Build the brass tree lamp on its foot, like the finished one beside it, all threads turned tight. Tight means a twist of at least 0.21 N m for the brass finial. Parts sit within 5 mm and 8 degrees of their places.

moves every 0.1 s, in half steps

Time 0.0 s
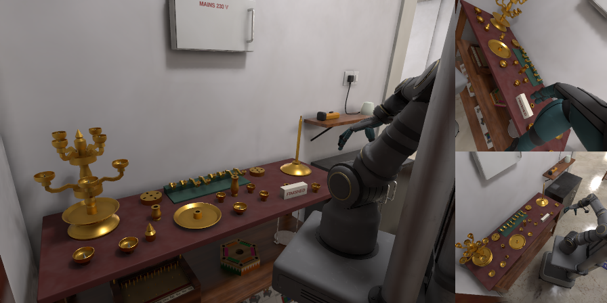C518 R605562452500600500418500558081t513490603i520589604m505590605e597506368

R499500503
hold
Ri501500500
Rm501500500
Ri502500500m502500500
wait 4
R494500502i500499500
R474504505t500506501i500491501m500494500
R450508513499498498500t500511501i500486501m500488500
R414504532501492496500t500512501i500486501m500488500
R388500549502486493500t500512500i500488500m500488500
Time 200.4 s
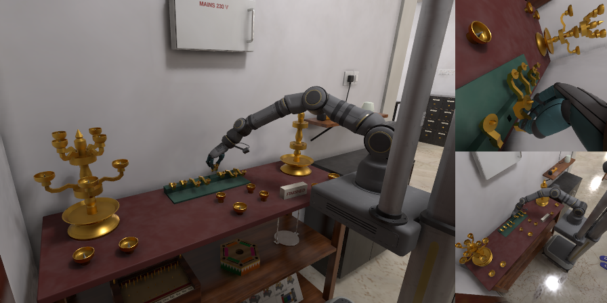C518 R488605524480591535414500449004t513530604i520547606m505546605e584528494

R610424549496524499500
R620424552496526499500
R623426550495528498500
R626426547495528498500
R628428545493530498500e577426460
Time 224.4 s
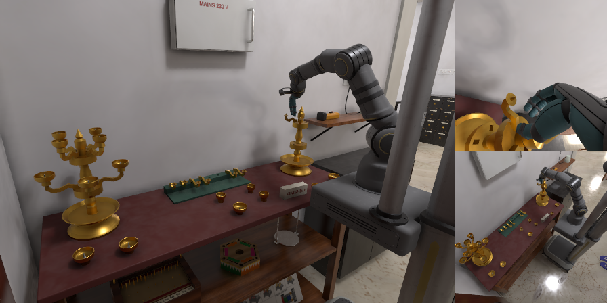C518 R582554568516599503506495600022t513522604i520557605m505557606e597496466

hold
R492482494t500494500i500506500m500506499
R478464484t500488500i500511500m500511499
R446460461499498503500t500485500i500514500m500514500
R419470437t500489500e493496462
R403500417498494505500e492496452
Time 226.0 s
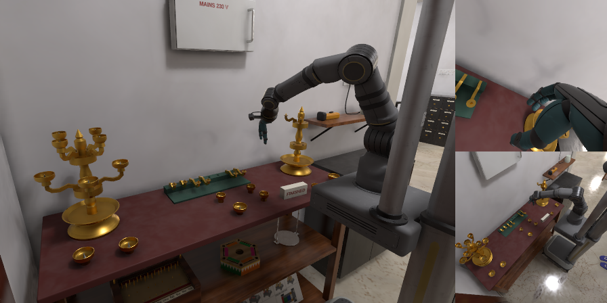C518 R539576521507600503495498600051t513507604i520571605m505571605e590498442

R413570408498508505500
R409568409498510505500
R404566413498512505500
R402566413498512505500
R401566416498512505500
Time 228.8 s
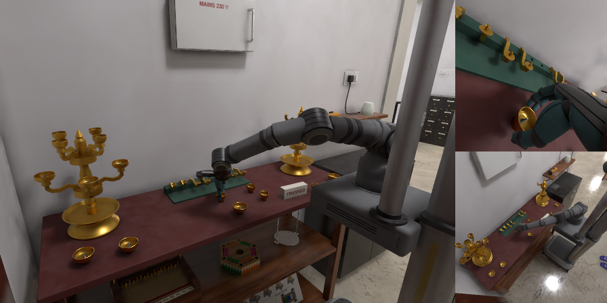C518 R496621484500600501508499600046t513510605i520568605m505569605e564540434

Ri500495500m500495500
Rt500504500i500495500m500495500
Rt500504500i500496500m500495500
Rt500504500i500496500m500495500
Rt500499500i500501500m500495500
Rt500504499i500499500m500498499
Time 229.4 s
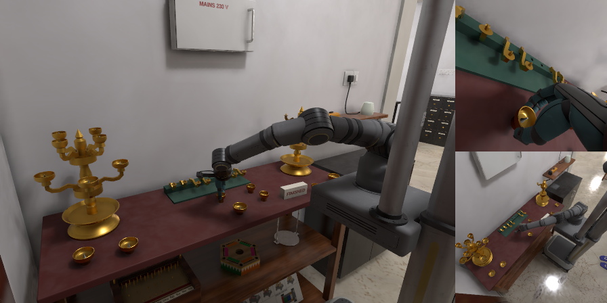C518 R496621484500600501508499600033t513515605i520562605m505561606e564540434

Rt501510498i500496499m500496498
Rt501514497i499495499m500496498
R501492502t500510499m500496499
R501482502m500495499
R501472502t500509499
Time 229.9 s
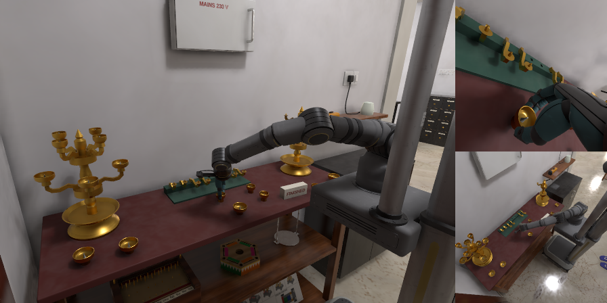C518 R496620484500600501508499600031t513517605i520561605m505561605e564539434

R500470500t501510498i500495499
R500474500
Rt501512497i500494499m500494498
Rt501513497m500493498
hold
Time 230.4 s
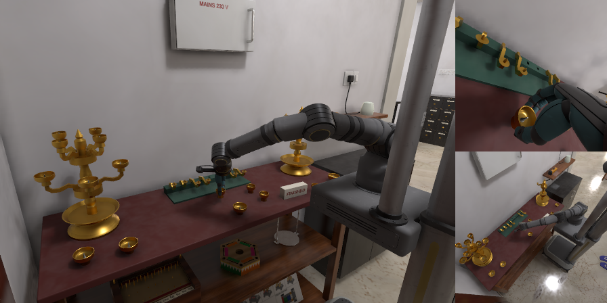C518 R496616484500600501508499600031t513518604i520561605m505561605e565537434

Ri499493499
hold
R503496503
R512480515
R523460530
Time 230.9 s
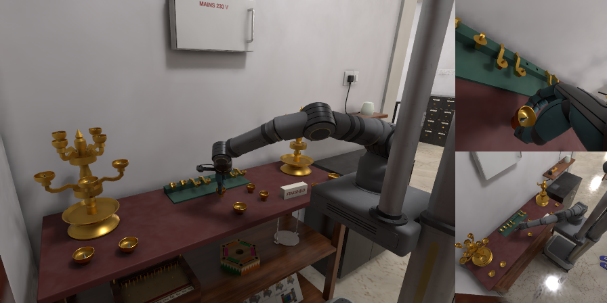C518 R496614485500600501508499600031t513518604i520561605m505561605e565536434

R544438554499502498500
R561424578e526430508
R575418593499504498500
R581418599
R583418598499504498500
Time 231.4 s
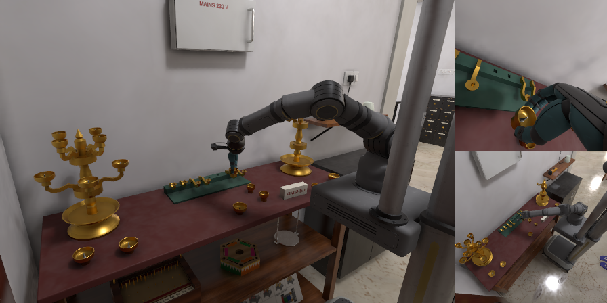C518 R510598502500600500509500600031t513518604i520561605m505561605e570522436

R585418599499504498500
R585418598499506498500
R587418597
R587416597499506498500
R588416594
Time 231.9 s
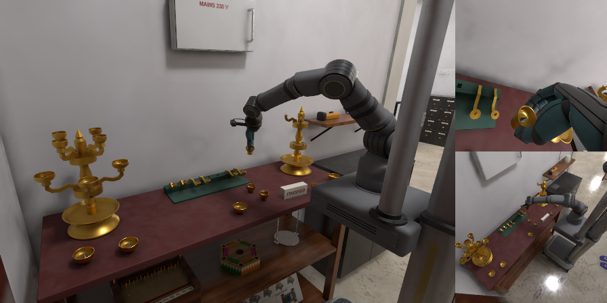C518 R528581522501600500513500599031t513518604i520561605m505561605e579508444

R588416594
R590418594
R589420596
R589420596
R589422596499500498500
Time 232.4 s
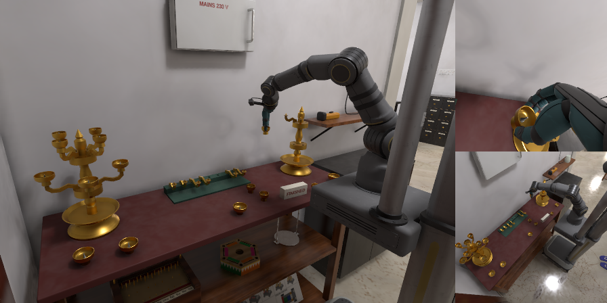C518 R546564542502600500514500599031t513518604i520561605m505561605e588499453

R589424598
R590426600
R590430600
R587436599500502500500
R583444594
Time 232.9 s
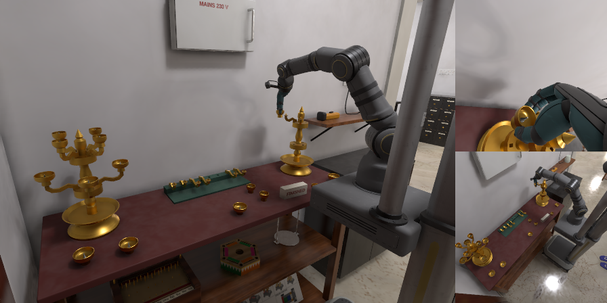C518 R565549563502600499514501599031t513518604i520561605m505561605e595497464

R566464574
R546482552
R525494529501500497500
hold
hold
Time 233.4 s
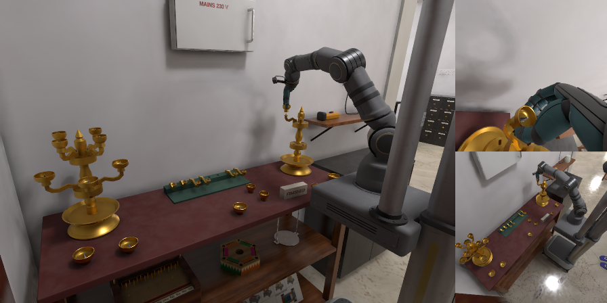C518 R573546571503600499514500599031t513518604i520561605m505561605e596499471

hold
R499504498503500503500
R501510496
R501516496
R501516497501500502500
R500516500
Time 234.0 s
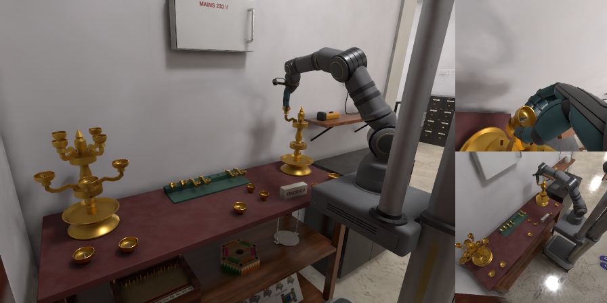C518 R573548571502600501514499599031t513518604i520561605m505561605e596498470

R500514500
hold
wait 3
R501500502t500507499i499497499m500497499
Rt501500500i500499500m500499500
Rt500499500i500501500m500501500
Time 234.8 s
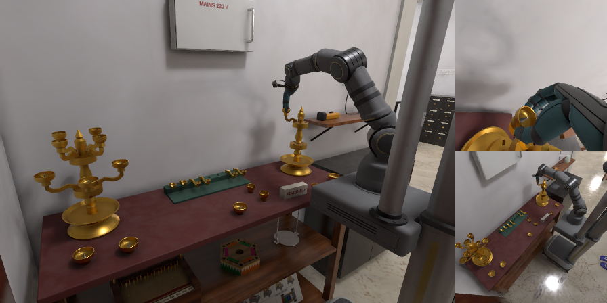C518 R573550571502600501514499599032t513516605i520561605m505561605e596498470

Rt500498500i500502500m500502500
Rt500498500i500503500m500503500
Rt500498500i500503500m500503500
Rt500497500i500503500m500504500
Ri500503500
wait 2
R500494500t500497500i500503500m500503500
R498484501
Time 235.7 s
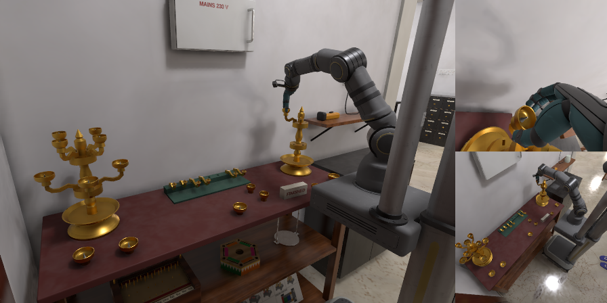C518 R572549571502600501514499599044t513511604i520568605m505568605e596498470

R494476502
R494472502
R494478502
R498486501
Rt500499500
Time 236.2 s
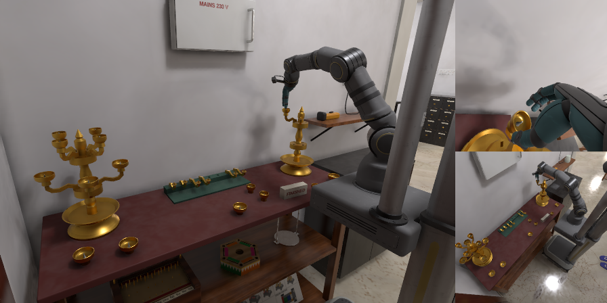C518 R571545571502600501514499599047t513510604i520569605m505569605e596498470

hold
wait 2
R490488489t500498500i500502500m500502500
R476478472
R452482442501500502500i500502500e496488457
R435500417
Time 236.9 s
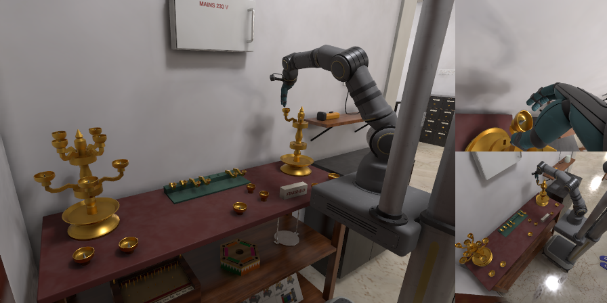C518 R568543567501600501514499599051t513508605i520571605m505571605e596497467

R430532403
R434562402500502500500
R443584408
R446596411498502501500
R449600414
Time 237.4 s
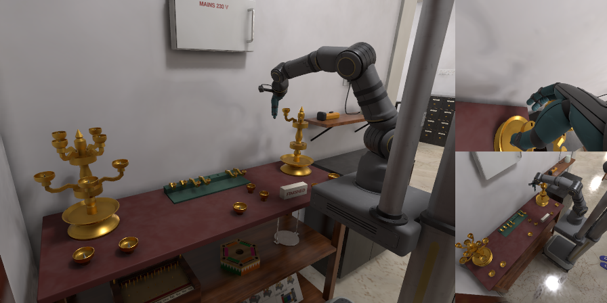C518 R554555547501600501515499599051t513507605i520571605m505571605e594496455

R448600417
R447598415500496500500
R447596415500494500500
R446596411498492501500
R446594411498492501500
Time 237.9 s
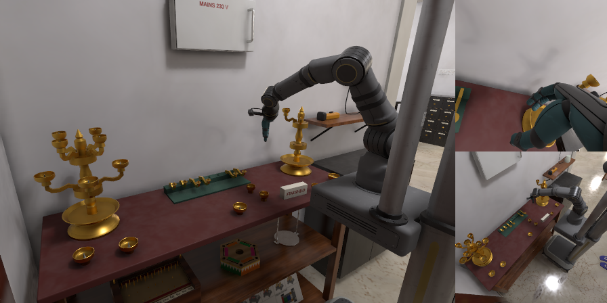C518 R542576528501600501513499599051t513507605i520571605m505571605e588499446

R446594411
R446596413501494502500
R449602420
R454608427498496501500
R463612443498498501500
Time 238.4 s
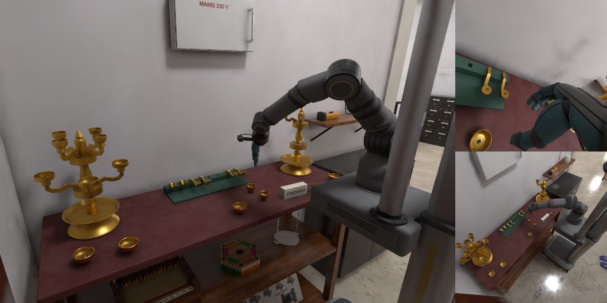C518 R531597510500600501509499600051t513507605i520571605m505571605e579509437

R473608459
R485588476
R494564487
R499534496
hold
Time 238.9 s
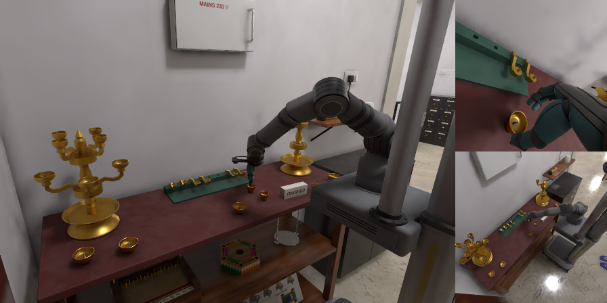C518 R527615504500600501509499600051t513507605i520571605m505571605e572520434

R501504502
R501500502
hold
hold
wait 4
R503510503
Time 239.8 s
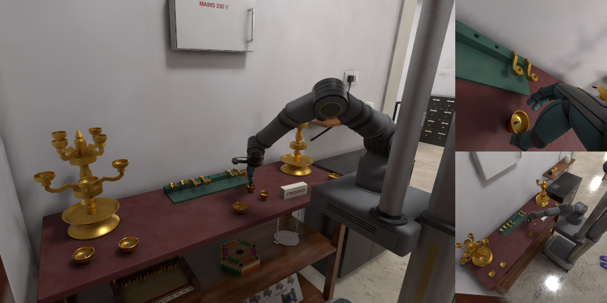C518 R527615504500600500509500600051t513507605i520571605m505571605e571520435

R503524503t500501500i500499500
R503530503t500505500i500497500m500498500
R503528501t500502500i500498500
R503516501t500505500i500497500m500497500
R503508501t500499500i500499500m500499500
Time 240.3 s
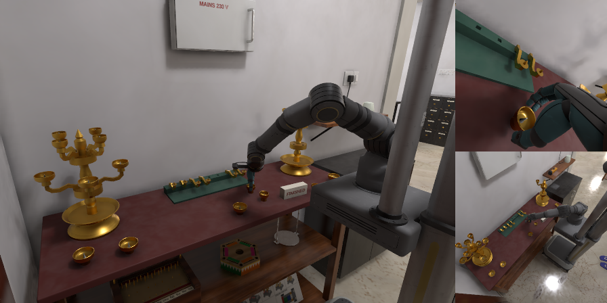C518 R527620504500600500509500600045t513511605i520569605m505569605e570523435

hold
Rt500502500i500497500m500497500
Rt500505500i500495500m500495500
Rt500505500i500495500
Rt500504500i500495500m500495500
Rt500504500i500495500m500495500
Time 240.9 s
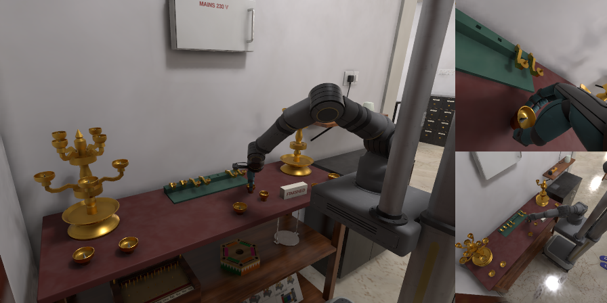C518 R527621504500600500509500600036t513515605i520563605m505564605e570523435

Rt500504500i500495500m500495500
Rt500499500i499500500m500495500
Rt500503500i500499500m500499500
Rt500509498i499497499m500497498
Rt501514497i500494499m500496498
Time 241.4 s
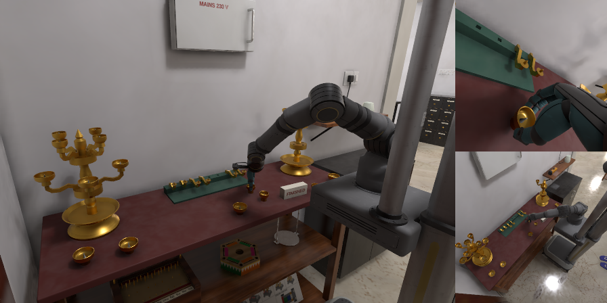C518 R527621504500600500509500600032t513516605i520561605m505560605e570523435

R501498502t500508499i500497500m500497499
R501488502t500508499i500496499m500496499
R501478502i499495499
R501472502t501510499i499493499m500494499
R501472502t501510498i499494499
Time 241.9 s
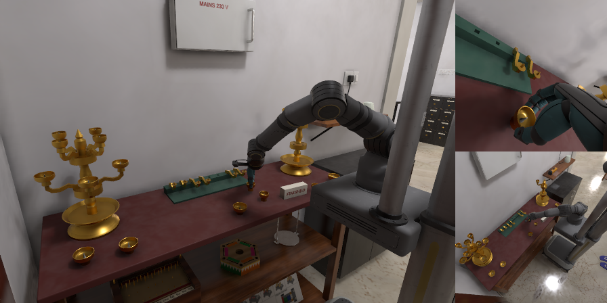C518 R527617504500600500509500600031t513516605i520561605m505560605e570521435

R501480502t501511498
Rt501513497i499493499m500494498
Rt502514497
Rm500493498
Rt502514497i499492498
